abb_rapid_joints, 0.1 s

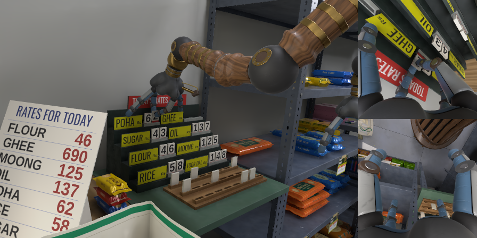R joints 26 45 -104 113 43 -97 1, 400 79 181, 0 0 -100, 0 100 0, 195, tips 0 -110 179, 109 0 179, 0 109 179, -109 0 179. L joints 74 38 -58 81 25 -74 16, 709 712 230, 42 24 -88, -75 -45 -48, 4, tips 0 10 178, 126 0 172, 0 -13 180, -127 0 171. Torso joints 593. Base. Camera -397 847 436, 96 -20 -20, -19 -98 7
T_ROB_R: MoveAbsJ [25.5,44.6,-104.5,113.4,43.2,-97.0,0.9], vmax, fine, tool0;
T_ROB_R: g_MoveTo 195.4;
T_ROB_R: Set_thumb [0.0,-109.6,178.9];
T_ROB_R: Set_index [109.4,0.0,179.0];
T_ROB_R: Set_middle [0.0,109.4,179.0];
T_ROB_R: Set_ring [-109.4,0.0,179.0];
T_ROB_L: MoveAbsJ [73.7,38.0,-57.6,81.0,24.9,-73.7,15.5], vmax, fine, tool0;
T_ROB_L: g_MoveTo 3.6;
T_ROB_L: Set_thumb [0.0,10.0,178.4];
T_ROB_L: Set_index [126.4,0.0,171.8];
T_ROB_L: Set_middle [0.0,-13.2,180.5];
T_ROB_L: Set_ring [-127.0,0.0,171.4];
Set_torso [592.6];
Set_base [0.0,0.0,0.0];

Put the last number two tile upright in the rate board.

T_ROB_L: MoveAbsJ [73.6,38.1,-57.5,80.8,25.0,-73.7,15.5], vmax, fine, tool0;
T_ROB_L: g_MoveTo 0.2;
T_ROB_L: Set_thumb [0.0,8.5,177.9];
T_ROB_L: Set_index [127.1,0.0,171.2];
T_ROB_L: Set_middle [0.0,-7.7,177.9];
T_ROB_L: Set_ring [-126.6,0.0,171.6];
Set_base [0.0,-0.1,0.0];
